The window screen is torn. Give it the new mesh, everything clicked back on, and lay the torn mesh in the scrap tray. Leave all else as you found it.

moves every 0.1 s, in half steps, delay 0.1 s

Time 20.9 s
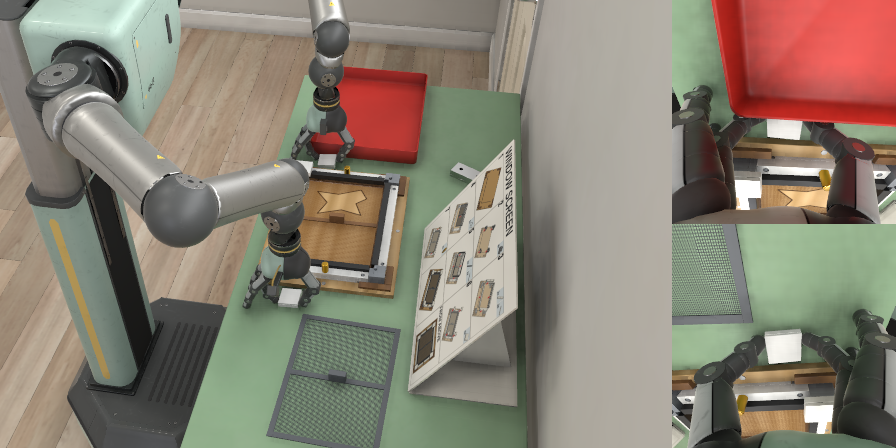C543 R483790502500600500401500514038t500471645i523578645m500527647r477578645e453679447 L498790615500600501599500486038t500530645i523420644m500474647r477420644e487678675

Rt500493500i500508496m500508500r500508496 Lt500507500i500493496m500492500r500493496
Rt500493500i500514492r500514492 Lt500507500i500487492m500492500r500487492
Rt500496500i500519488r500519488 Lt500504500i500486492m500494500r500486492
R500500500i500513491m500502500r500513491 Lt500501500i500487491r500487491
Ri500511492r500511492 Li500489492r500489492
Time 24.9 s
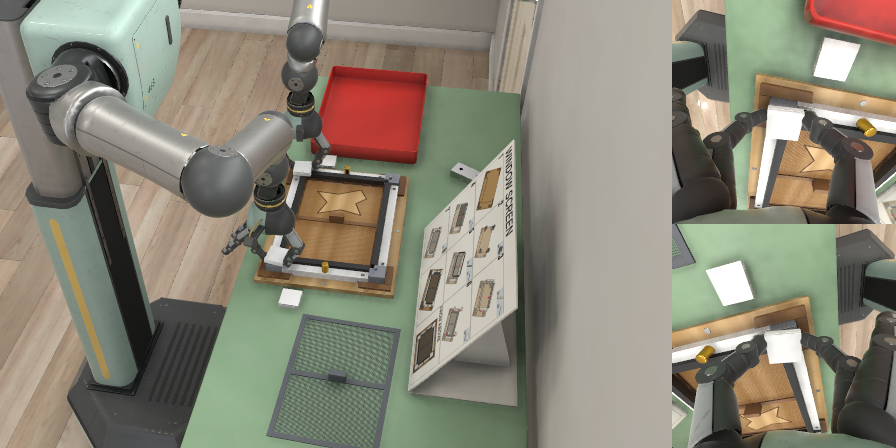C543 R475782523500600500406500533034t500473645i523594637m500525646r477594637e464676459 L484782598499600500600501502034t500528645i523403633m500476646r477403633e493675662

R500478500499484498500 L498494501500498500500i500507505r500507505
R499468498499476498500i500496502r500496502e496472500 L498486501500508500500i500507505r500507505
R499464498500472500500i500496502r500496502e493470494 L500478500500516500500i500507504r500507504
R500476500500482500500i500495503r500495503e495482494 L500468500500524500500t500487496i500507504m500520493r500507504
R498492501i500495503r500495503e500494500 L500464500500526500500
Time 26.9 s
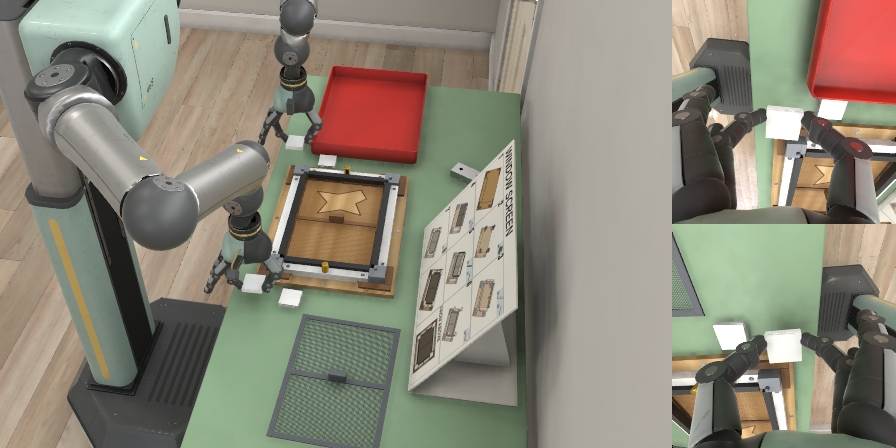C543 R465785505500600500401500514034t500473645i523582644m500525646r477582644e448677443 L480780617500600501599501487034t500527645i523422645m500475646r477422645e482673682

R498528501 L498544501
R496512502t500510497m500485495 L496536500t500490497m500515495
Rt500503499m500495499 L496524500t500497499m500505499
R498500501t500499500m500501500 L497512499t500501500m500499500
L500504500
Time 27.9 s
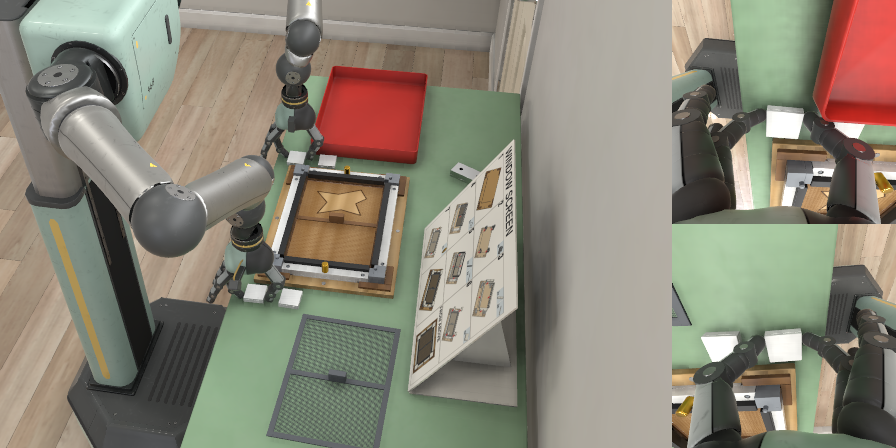C543 R465790505500600499401500514043t500469645i523582644m500529647r477582644e449681444 L480790617499600501599501487042t500531645i523421644m500472646r477421644e484681680

Rt500495500i500515490m500506500r500515490 Lt500509500i500486492m500490500r500486492
Rt500498500i500513490m500502500r500513490 Lt500503500i500487491m500492500r500484490
R497494499i500510492r500510492 L498494501t500499500i500488491r500488491
R497478499i500507494r500507494 L498478501r500491493e498480501
R499456503t500502500m500498500 L498458496i500493495m500501500r500495496
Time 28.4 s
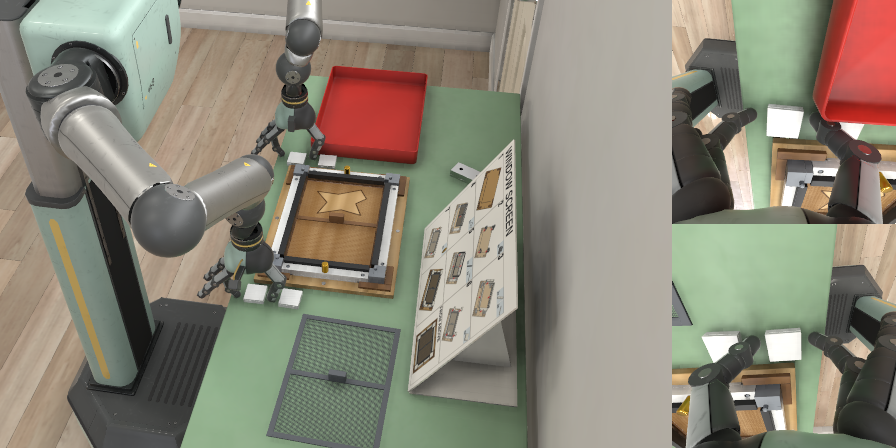C543 R465789505500600499401500514052t500465645i523601630m500534647r477601630e449680444 L480788617499600501599501487057t500537645i523401632m500462646r477400632e484679680

R506434513503500501500t500505500m500495500e499456503 L498438481501500497500t500496500m500506500
R517428527506500504500m500495500 L497432461500500496500t500495500m500510500
R534448553508500507500t500505500m500495500 L500452434499500494500m500511500
R548474574511498510500t500501500m500499500 L501476409499500494500t500495500m500505500
R557490584512498512500t500504499i500502498m500493498r500502498 L503492399499500494500t500495500m500504500
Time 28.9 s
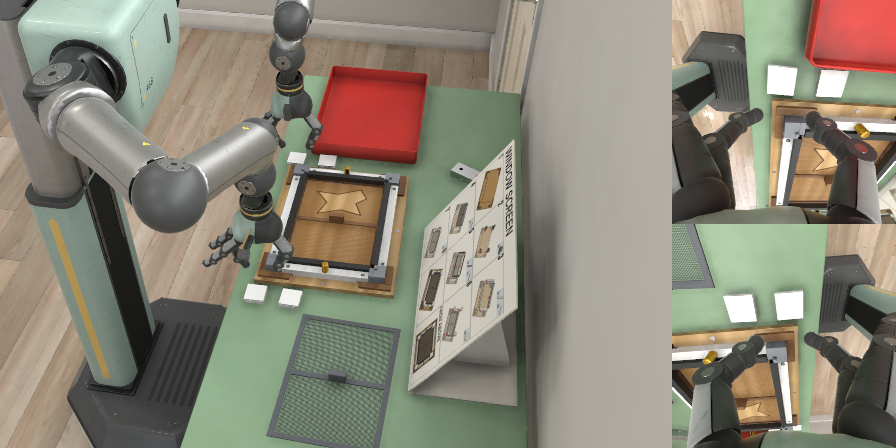C543 R471775514497600505401496514043t500469645i523600632m500529647r477600632e451672446 L480775606504600501599496487044t500533645i523397629m500471646r477397629e488671672

R558496585513498509500t500501500i500503497m500498500r500503497 L500500402498500492500t500497500m500504500
R555498589513498509500t500502500m500496500e553506561 L498502412498500492500t500493499i500503502m500511498r500503502e530500400
R553498588513498509500t500507499i500501499m500491498r500501499e550508563 L497506428497500495500t500499500i500501500m500501500r500500499e518504416
R553496590513500509500t500501500i500503497m500499500r500503497e547512562 L497516455498502496500i500499499r500499499
R554498587513500509500i500504496m500502500r500504496e542516562 L497522479
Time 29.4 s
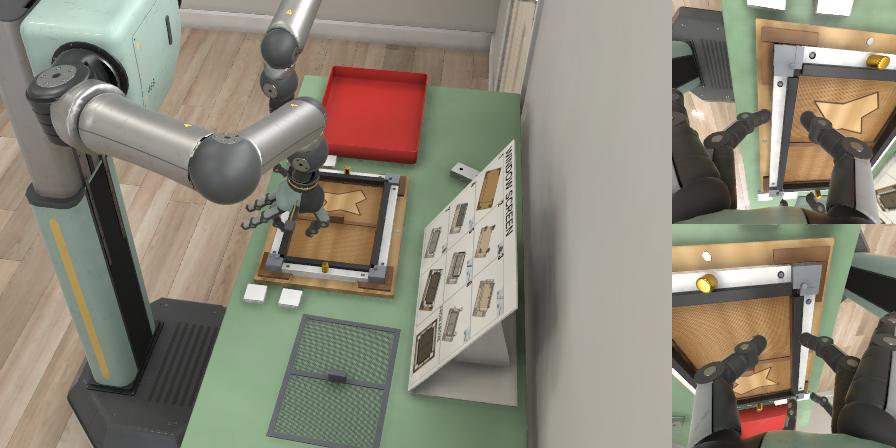C543 R489774540485597518402483511030t500474644i523599633m500521645r477599633e469673467 L481777582510600500599491487033t500527645i523399630m500476646r477399630e498671641

R547500577512498507500i500504496r500503498e535514561 L499514494
R539498564510498506500m500503501
R528500546509500505500r500504496
R519502531r500502498
R508500516503500501500
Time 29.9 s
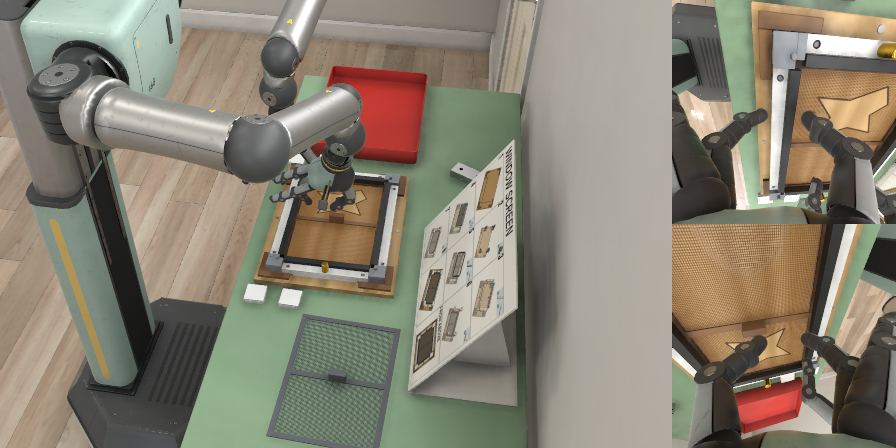C543 R498774556479594526403477508037t500472644i523598633m500526647r477601630e476676478 L481779581510600500599490486036t500528645i523397629m500474646r477397629e499673640

hold
hold
hold
hold
R499510498 L498510501
R501522497 L500520500
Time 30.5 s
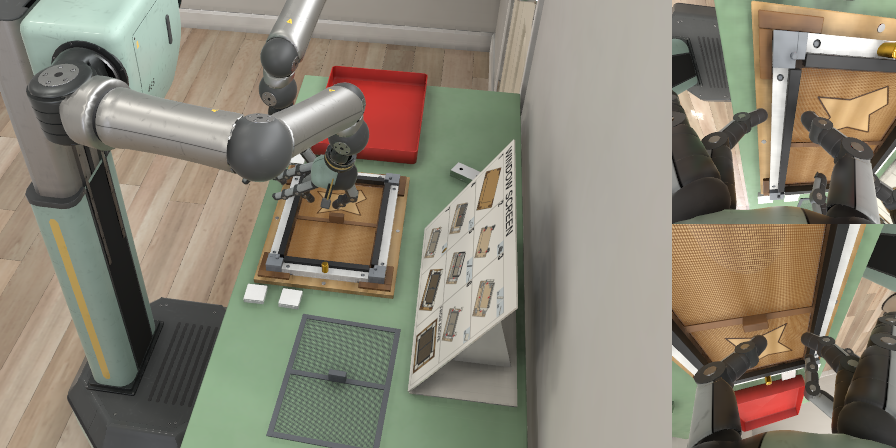C543 R499774557479594527403476508037t500472644i523598633m500527647r477602629e476677480 L481779581510600500599490486036t500528645i523397629m500474646r477397629e499673640

R501526497502500499500 L500524500
R500520500 L498524501t500499500m500501500
R497510499i500504496 L498516501t500495500m500504500
R496510500t500497502 L500508500
Lm500504500
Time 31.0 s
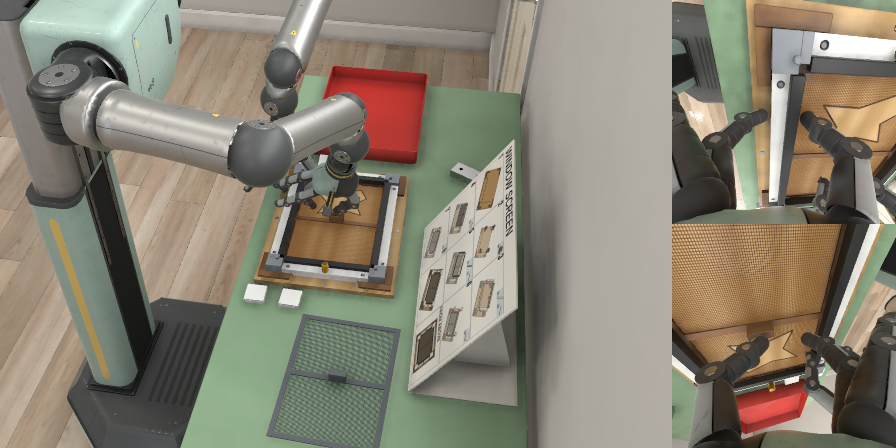C543 R500779556480594527403477508035t500474643i523598633m500527647r477602629e477680480 L481785581510600500599490486032t500526645i523397629m500476646r477397629e499677639

Rt500496502 L498500501i500501501m500504499
Rt500495503i500504496 Lt500489497i500504503m500517495r500504503
Rt500494503 L498500501499498498500t500480492i500506505m500529487r500506505
Rt500493503 L496500502499498494500t500476490i500506505m500533484r500506505
Rt500492503i500506494 L496498502498500487500t500480492i500506505m500529486r500506505
L496498500499500485500i500506505m500527488r500506505
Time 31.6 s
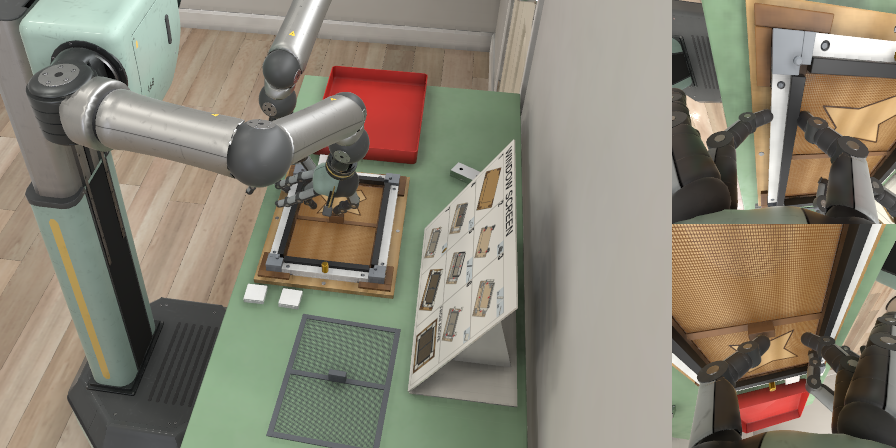C543 R500778556481594527403478508034t500475644i523598633m500527647r477602629e476680480 L481786581513599499598487487024t500522644i523403634m500481645r477403633e499678638

Rt500491503 L496496500498500486500t500486495i500504503m500520492r500504503
Rt500490502i500504496 L496496500498500492500t500495499i500499499m500507498r500499499
R494510501 L498498501t500501500i500496497m500500501r500496497
Rt500489502 L500498500m500499500
Rt500489502 L500494500t500500499m500499500
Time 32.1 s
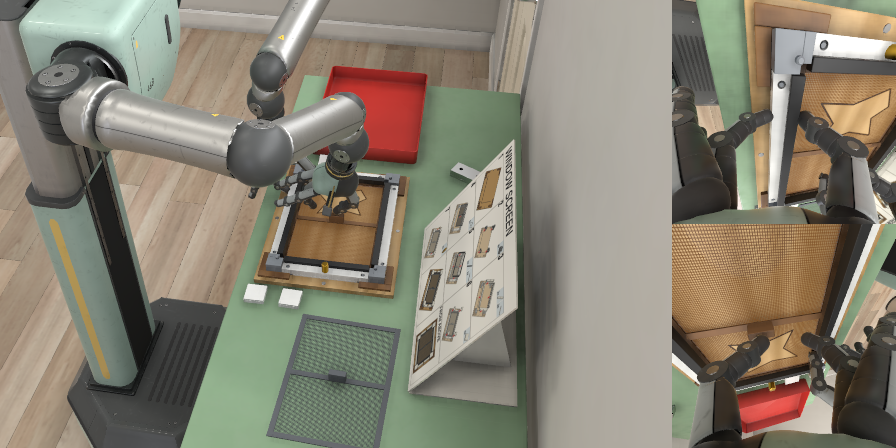C543 R500778556481594527403478508035t500474644i523599633m500527647r477602629e476680480 L481785581521598498597479487027t500524645i523404635m500480646r477404635e500678635

Rt500489502 L502484499501500506500t500500499
Rt500489502i500504496 L503474501501500511500t500502499m500498499
Rt500488502 L501480502i500500499
L500492500501500502500t500502500i500498498m500496500r500498498
Lt500502501i500496497m500497501r500497497
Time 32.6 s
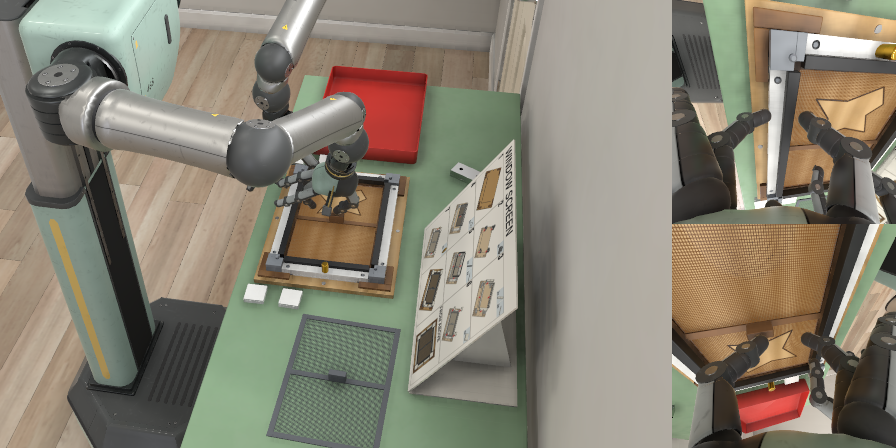C543 R500778556481594527403478508036t500473644i523598633m500527647r477602629e476680480 L481781581516599499598484487031t500526644i523403634m500477645r477402634e499675638

Rt500488503i500504496 Li500495496m500497501r500496496
L498500501m500498501
Rt500487503 Lr500497498
L499500503i500499499
Ri500504496 L501502502
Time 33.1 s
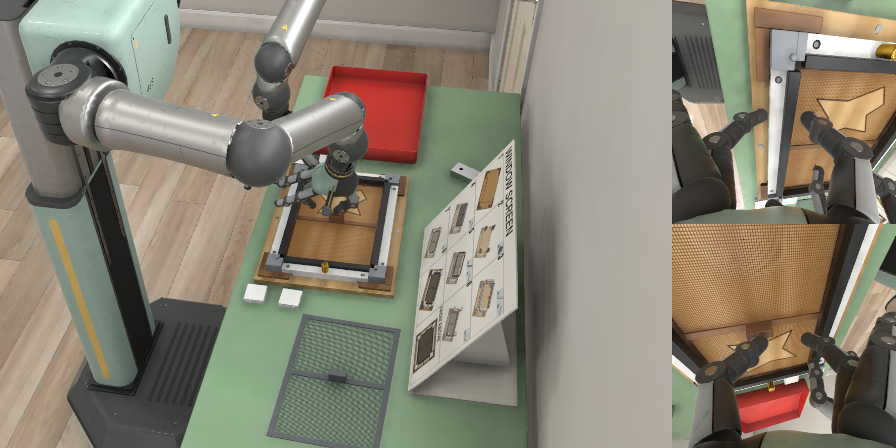C543 R500778556481594527403478508036t500473645i523598633m500527647r477602629e476680480 L481781581516599499598484487036t500528645i523398630m500474646r477398629e499675638

hold
Rt500487503i500506494
Rt500486503
hold
Ri500504496
Rt500487502
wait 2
L501480502498498501500
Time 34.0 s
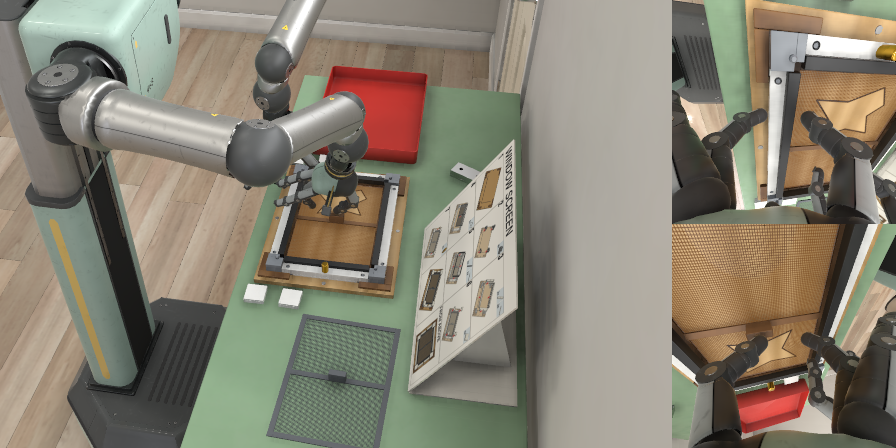C543 R500778556481594527403478508036t500473645i523598633m500527647r477602629e476679480 L481782581516599499598484487036t500528645i523398629m500474646r477397629e499675638

Ri500504496 L503464505499490503500
L511466510496474506500
L522480514494456510500e492486544
L526490517492446511500
Ri500504496 L526496518490442511500
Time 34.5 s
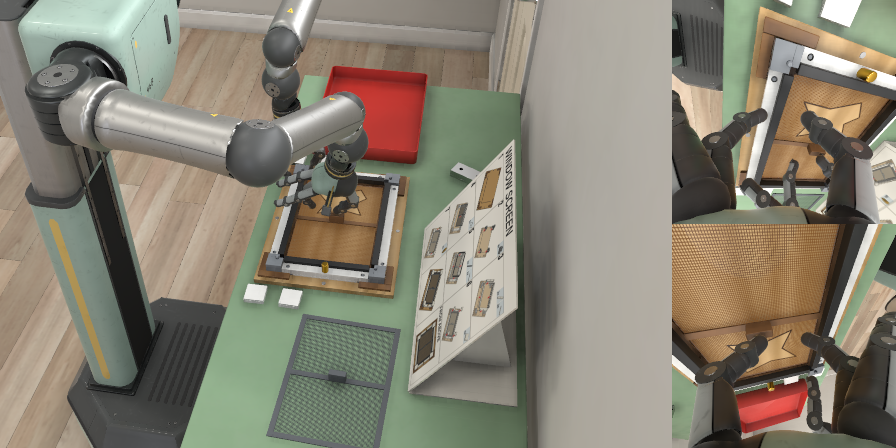C543 R500778556481594527403478508036t500473644i523598633m500527647r477602629e476680480 L485775584511599498598490518036t500528645i523398629m500474646r477397629e497671647

L526500518491442513500
L526500518491442513500
L526500518491442513500
Ri500506494 L526500518490442511500
L526500518490442511500e483506543
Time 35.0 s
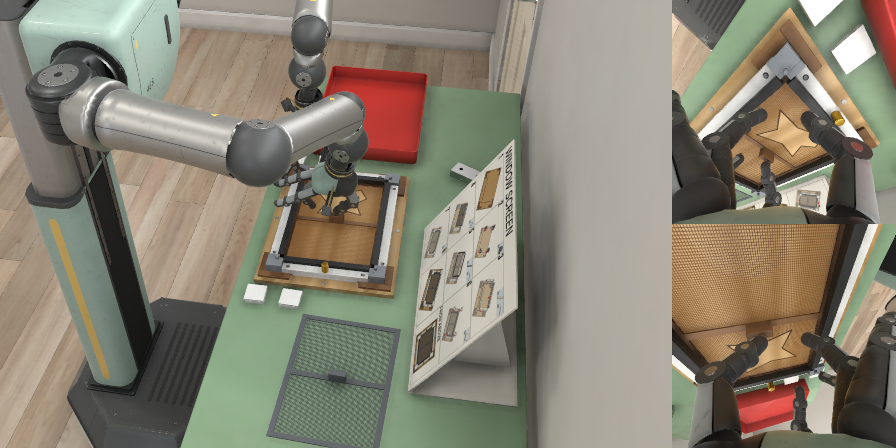C543 R500778556481594527403478508036t500473644i523598633m500527647r477602629e476680479 L492775589501600492574504567036t500528645i523398629m500474646r477397629e494675662

Rt500488502 L525500519491442513500e482508542
Ri500504496 L526498518491442513500
L525500519492444511500
L524502518492448511500
L518508514493458508500
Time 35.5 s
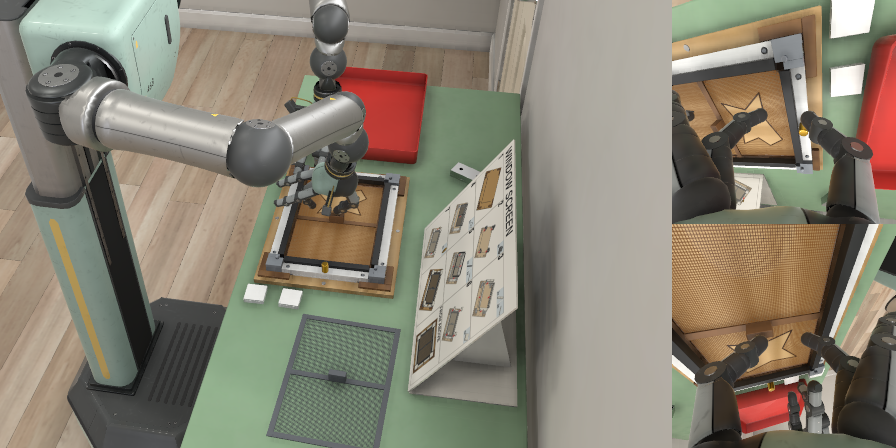C543 R500778556480594527403478508036t500473644i523599633m500527647r477602629e476680479 L499775593497599484532516593036t500528645i523398629m500474646r477397629e489677671

L511518508495474504500
Ri500504496 L506522504497486504500
L503516501499494503500
L500506500500498500500
Rt500488503
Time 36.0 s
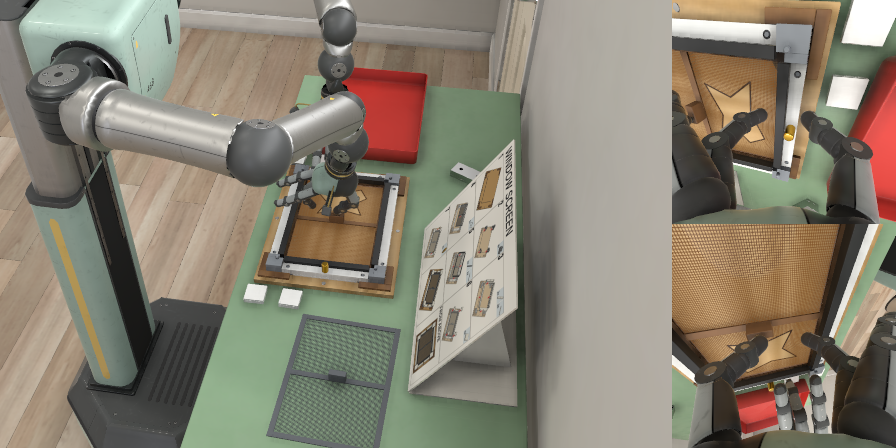C543 R500778556480594527403478508036t500473644i523598633m500527647r477602629e476680479 L501779595496598480514520597036t500528645i523398629m500474646r477397629e487682676

Ri500504496
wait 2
L501498497
Ri500504496
L501498497
Ri500506494
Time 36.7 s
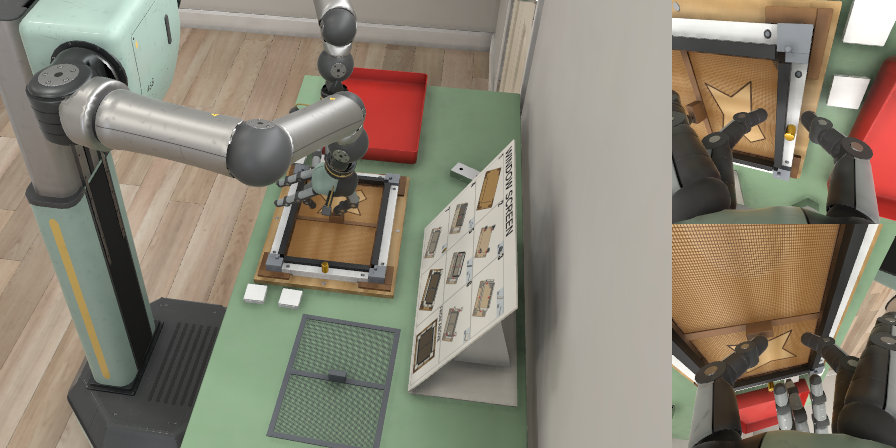C543 R500778556481594527403478508036t500473644i523598633m500527647r477602629e476680479 L501779595496598480514520597036t500528645i523398629m500474646r477397629e487682675

hold
hold
Ri500504496
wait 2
L498506501
L497516499
Ri500504496 L496524500
L496526502497498499500e502510499
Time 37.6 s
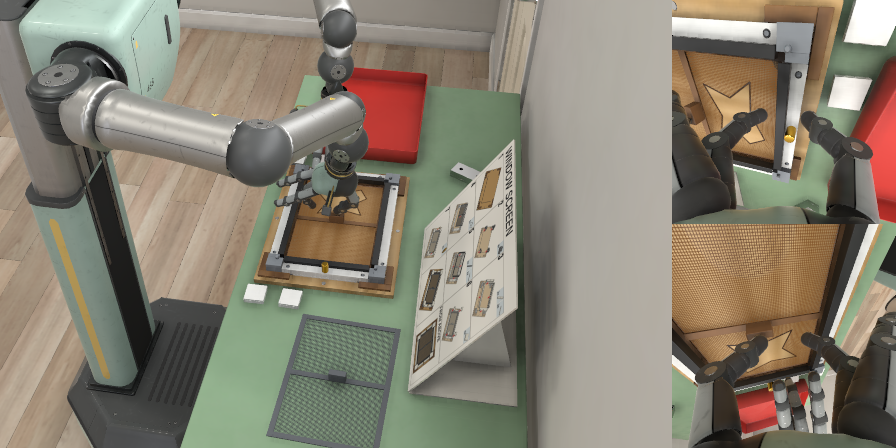C543 R500778556481594527403478508036t500473644i523598633m500527647r477602629e476680479 L501781595496598480514520597036t500528645i523398629m500474646r477397629e487683675

L496522502t500496500m500503500e500508500
L500510500t500495500m500505500
Ri500504496 L500504500500500500500
Lt500493498i500502501m500510497r500501501
Lt500486495i500506505m500522492r500504503
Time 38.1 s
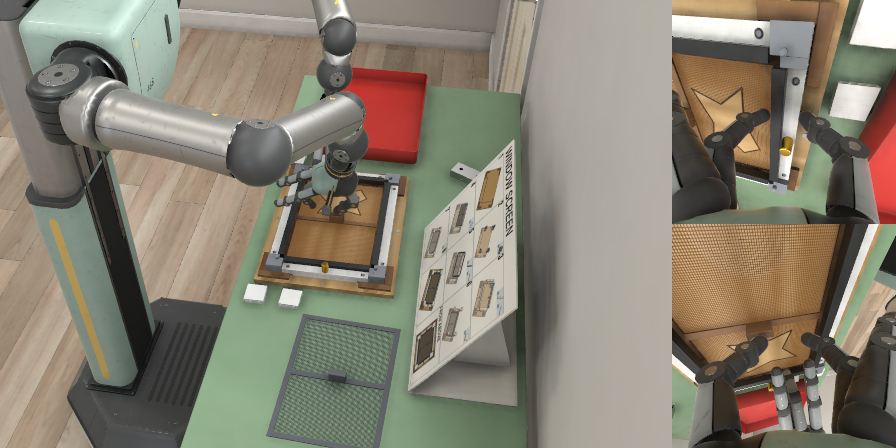C543 R500778556481594527403478508036t500473644i523598633m500527647r477602629e476680479 L501785595497598479513521597029t500525645i523398629m500478646r477397629e487685675

Lt500481492i500506505m500528487r500506505
Ri500504496 L499498498496500500500t500484494i500506505m500523490r500506505
L500498500492500502500t500484495i500506505m500521492r500506505
L498496501487500502500t500486496i500507505m500519493r500506505
L498496501486500502500t500487496i500506504m500517494r500506504
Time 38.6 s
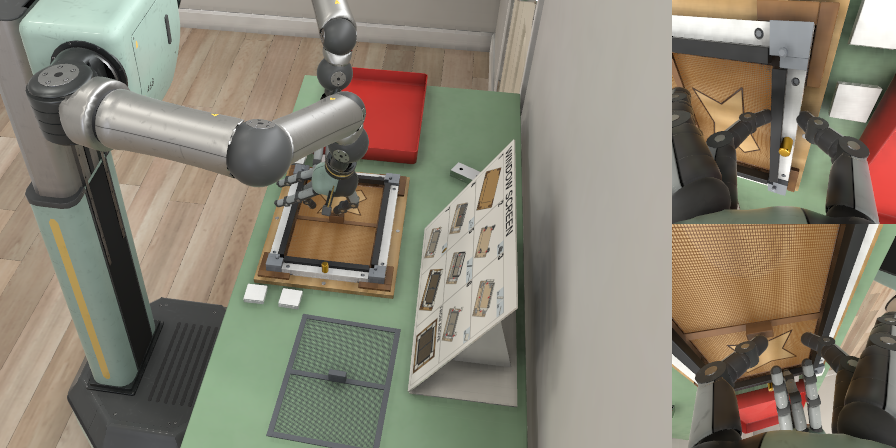C543 R500778556481594527403478508036t500473644i523598633m500527647r477602629e476680479 L501785595496597476513525596024t500523644i523406636m500481646r477405635e485686679

Ri500504496 L500496500489500501500t500494498i500501501m500508497r500501501
Lt500500499i500496497m500500499r500496497
L499498498500500500500t500501500
L498498496m500500499
L498488496504500500500t500501500m500499500r500499499
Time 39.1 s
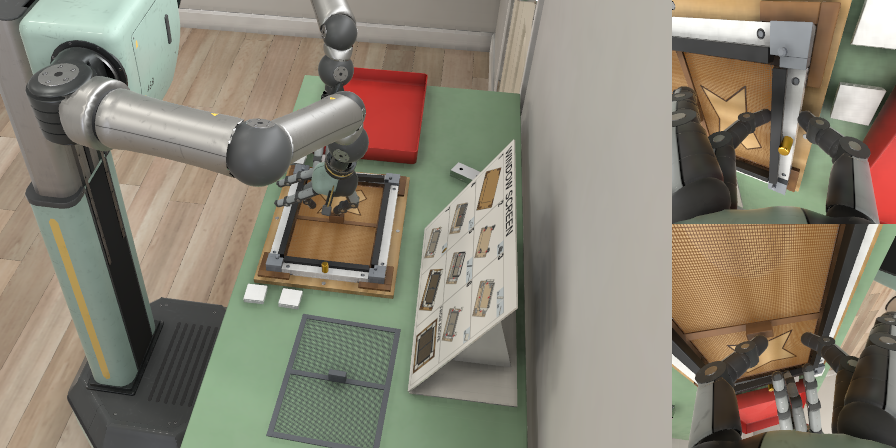C543 R500778556481594527403478508036t500473644i523597634m500527647r477602629e476680479 L501785595496595470513530594028t500525644i523406636m500479646r477404635e483686681

Ri500504496 L498476496508500498500
L498476496508500498500t500502499m500498500
Lt500501500i500498499m500497501r500497497
L500498500i500495496m500496500
Ri500504497 Lt500501501i500495496m500497501
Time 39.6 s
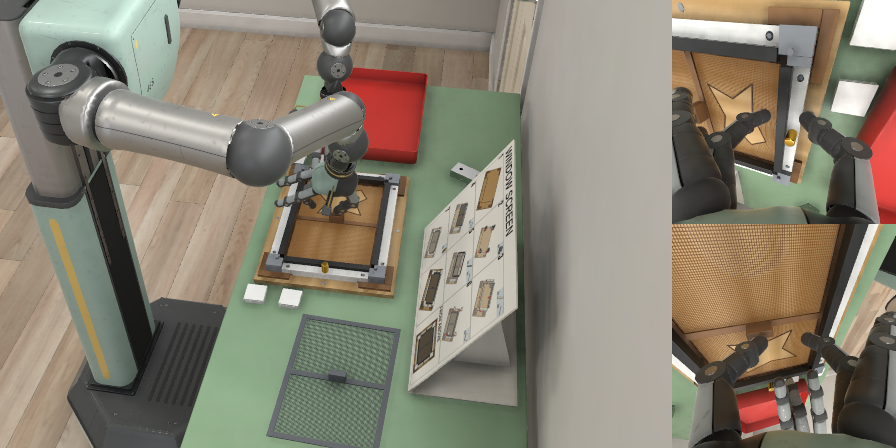C543 R500778556481594527403478508036t500473644i523597634m500527647r477602629e476680480 L501781595496597475513526596032t500527644i523404635m500477646r477406637e485684679

Li500496496r500495496
R501502497499500503500 L499488498500502500500i500497498m500498501
R506490493i500504496 L498470496500504500500t500501500
R524484480494500501500t500490502 L498464487496518497500i500496496
R545484463489500501500t500496500i500504497 L495470471496538495500i500496497r500496497
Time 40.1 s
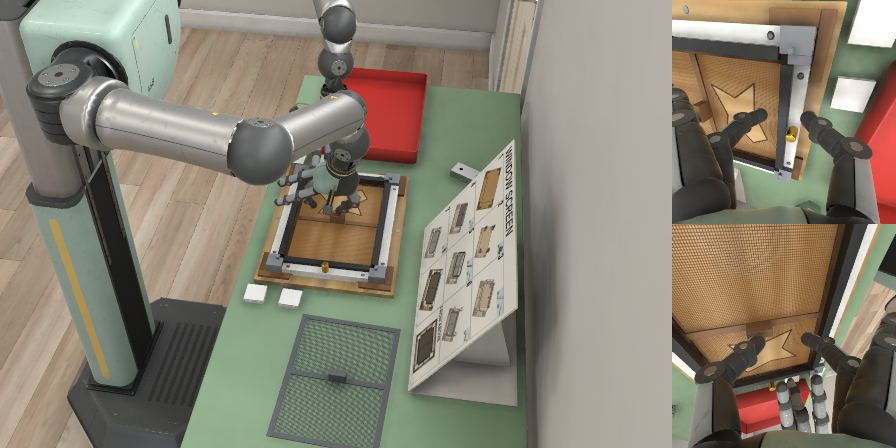C543 R501777555480594526403477508044t500465647i523600632m500527647r477602629e477678480 L501777594496597474516526595036t500528645i523401632m500474647r477404635e485681679

R556488456485500501500t500506499 L494482459495550494500
R564494448483500501500t500508498 L496492453493556494500r500496497e525488455
R566498447482500500500t500508499 L496496453493556494500r500496496
R566500447482500500500t500505499 L496496453492556493500r500496497
R559502452484500499500 L496498453492558493500r500496496
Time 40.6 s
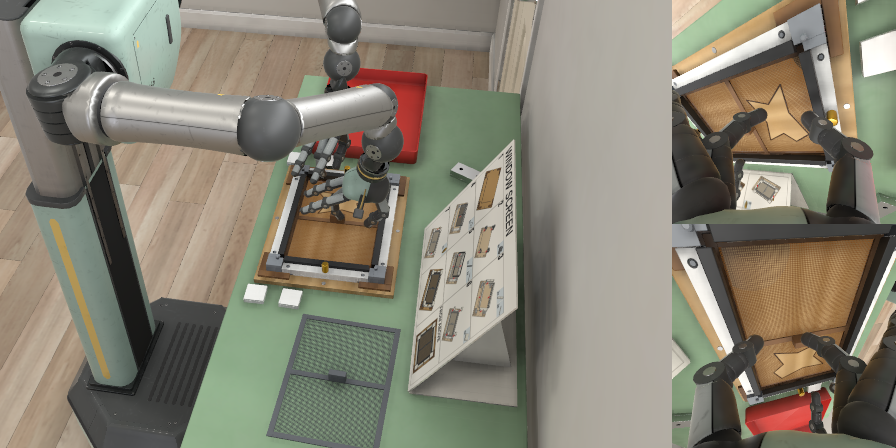C543 R518775542479597512403478511039t500470646i523603629m500527647r477602629e480673492 L500774583487595472560529574037t500528645i523398629m500474647r477401632e491679668

R551504458486500498500 L498498454493558494500
R534512469490500498500 L496498453493556494500r500498498
R518520483 L496498453492556493500e519488438
R506518493497500499500 L496500453492556493500e518484436
R499508498 L496498453492558493500
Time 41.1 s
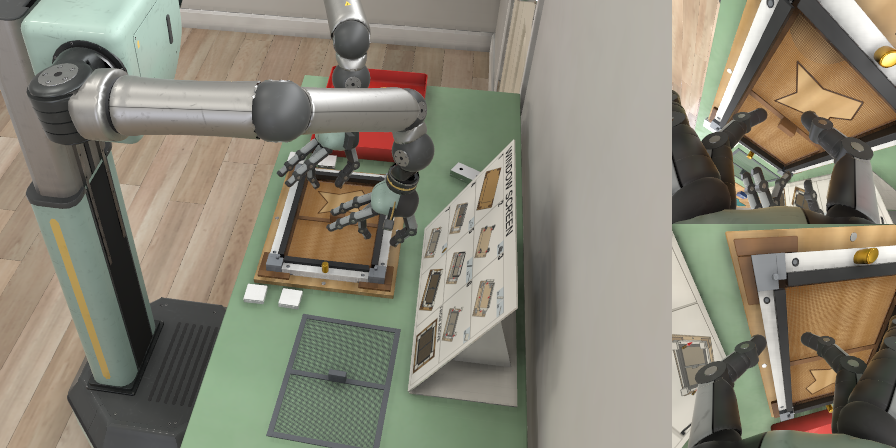C543 R529778534479598504403479513038t500471645i523603629m500527647r477602629e482675500 L500774572479594474589529534037t500528645i523398629m500474647r477397629e496677656

L496498458493554494500
L494500463494546496500
L494500469496536495500
L497502479496526495500
L497502488498514496500
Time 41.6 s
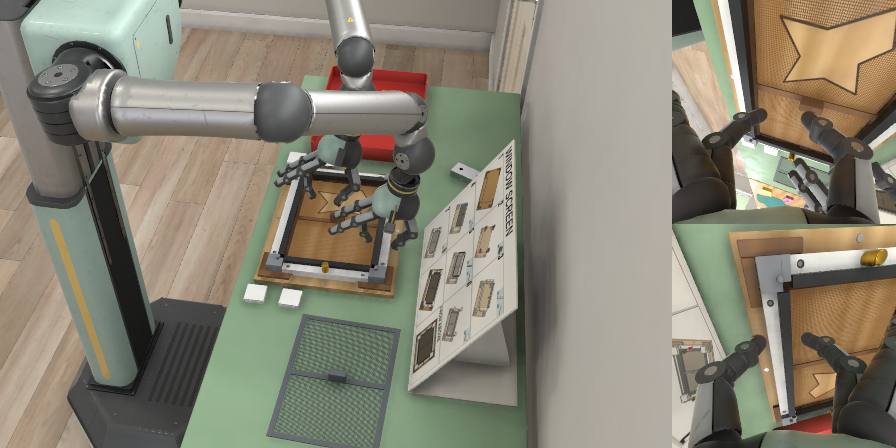C543 R529779533480598503403479513038t500471645i523603629m500527647r477602629e482676501 L499774560473594480596525486037t500528645i523398629m500474647r477397629e499673639

L498500496499506498500
hold
hold
hold
hold
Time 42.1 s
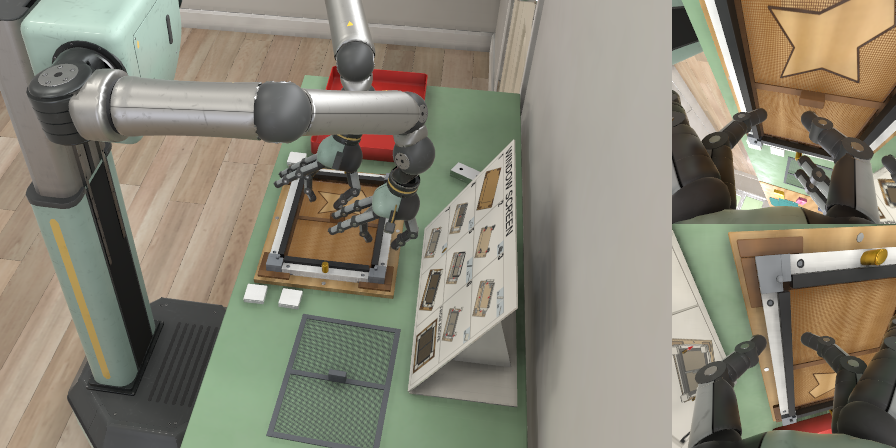C543 R529779533480598503403479513038t500471645i523603629m500527647r477602629e482676501 L499774559472594481595524481037t500528645i523398629m500474647r477397629e499673638

hold
R495500498 L496498500
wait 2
R496502500 L498502501
R496518500 L498510501
R498532501498502501500t500502500m500498500 L498520501
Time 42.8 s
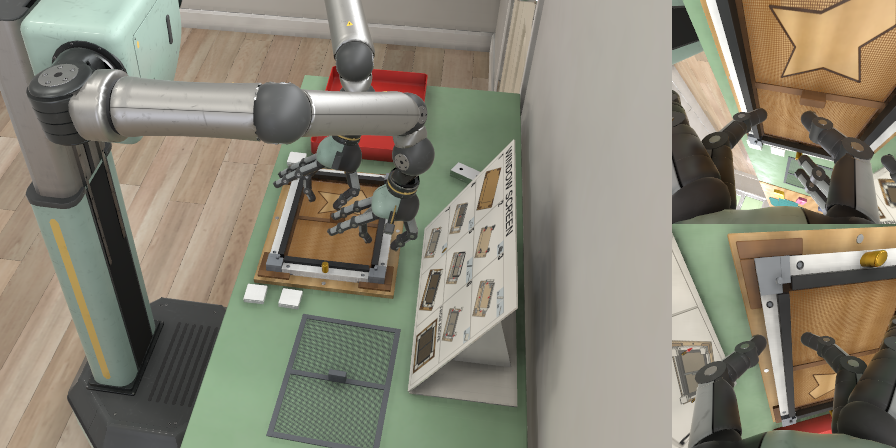C543 R529780533480598503403479513038t500471645i523603629m500527647r477602629e482676500 L499774559473594481595524481037t500528645i523398629m500474647r477397629e499673638

R498526501t500506500m500495500 L498524501
R497512499m500495500 L498522501
Rt500505499i500499501m500494499
Rt500511496i500495505m500484494r500495504 L495510503501500502500
Rt500517493i500494505m500475489r500494505 L495510503t500504502
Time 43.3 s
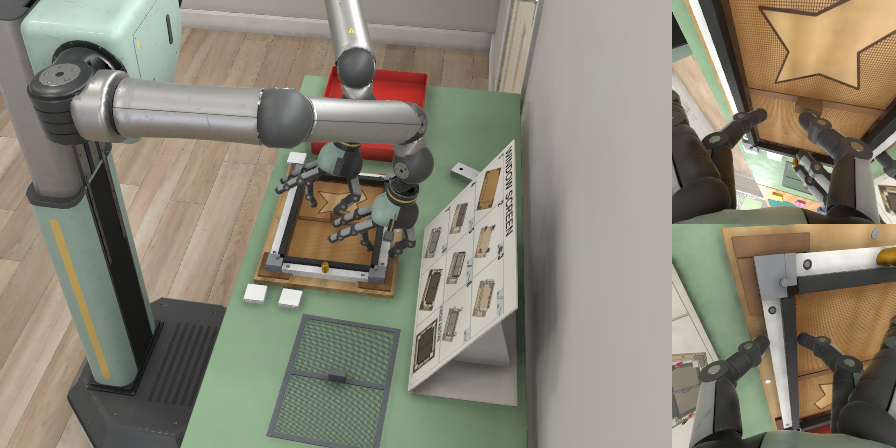C543 R529785533479598502403479514029t500475645i523603629m500521646r477602629e483680502 L500778559473594480595523481034t500525643i523398629m500474647r477397629e499676638

R498498501501500502500t500514495i500494505m500481492r500494505
R499498498501500506500i500494505m500483494r500494505 Lt500505503
R499498498501500511500t500513496i500494505m500484494r500494505 Lt500506503
R499498498502500514500t500512497i500493505m500484495r500493505 Lt500507503
R500496500502500513500t500509497i500496503m500488496r500496503 Lt500508503
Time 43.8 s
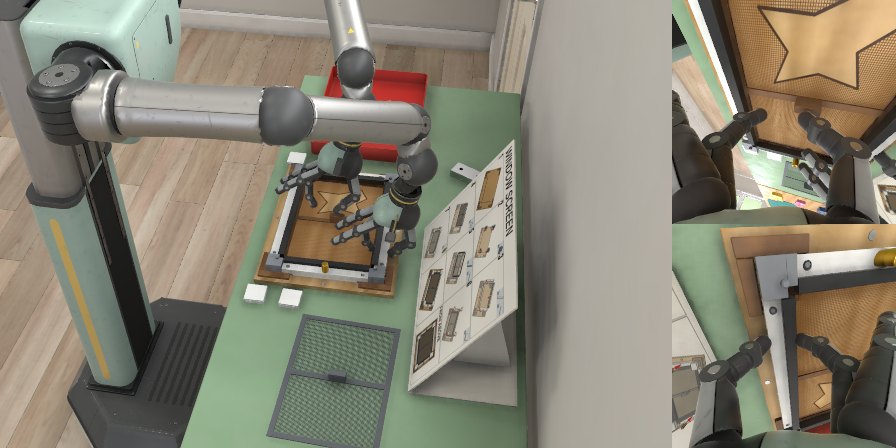C543 R529785533475597503404475514025t500477644i523595635m500520646r477594636e483681506 L500778559474594480596523481033t500525644i523398629m500474647r477397629e499676638

R498496501501500506500t500503500i500502499m500495499r500501499
Rt500499500i500505496m500499499r500504497 Lt500509503
R495496498t500499500m500500499r500504497 Lt500510503
R495494498t500499499m500500499
R495484498500500496500t500499499m500500499 Lt500511502
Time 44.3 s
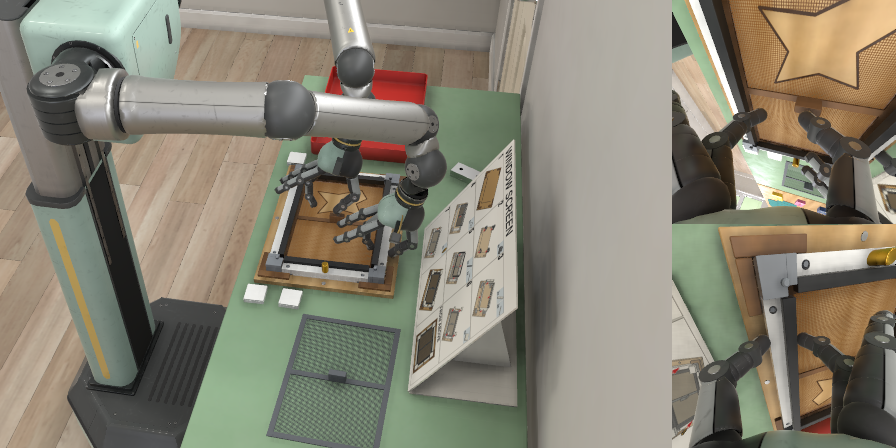C543 R529784533470595504406470514029t500475645i523592638m500522646r477594636e483683512 L500778559474594480596523481034t500525645i523398629m500474647r477397629e499676638

R496474500498500492500t500498500m500502500
R496478500498500492500t500498500 Lt500512502
Rm500504500r500504497
Ri500510492m500503501r500506495
Ri500509493r500506495 L496512502t500512503
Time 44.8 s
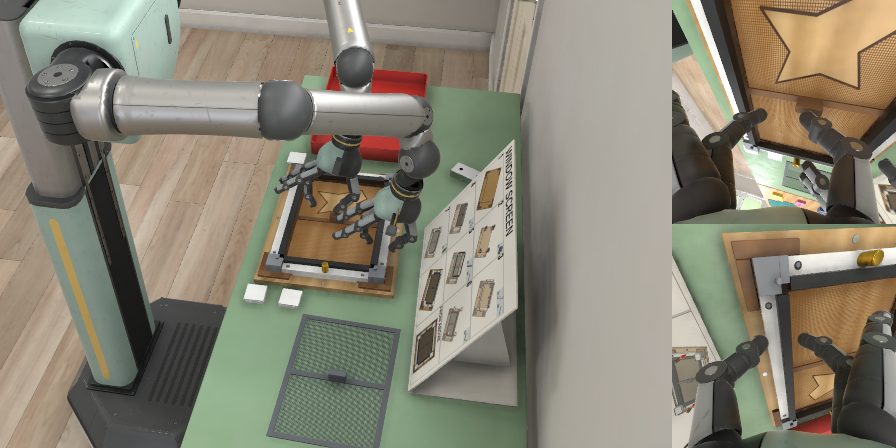C543 R528781533475597503404474514034t500473644i523592638m500524646r477596635e483679505 L499778559474594480596523481035t500527644i523398629m500474647r477397629e499676638

Ri500509493m500502501r500505496
Rm500501500
R495490498500502500500i500503497 Lt500513503
R492472497500506500500
R483466492500518500500i500503497
